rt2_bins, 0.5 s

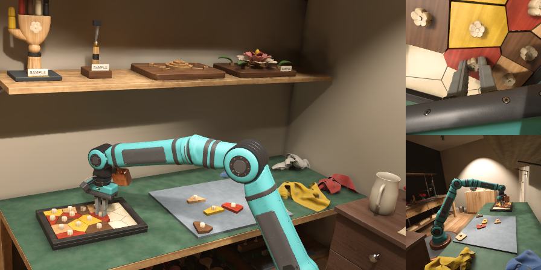R 797 423 44, 0 0 -100, 85 53 0, 17. Camera -676 1107 896, 76 -58 -30, -58 -81 10

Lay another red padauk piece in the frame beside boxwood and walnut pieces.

0 128 128 131 128 128 128 185
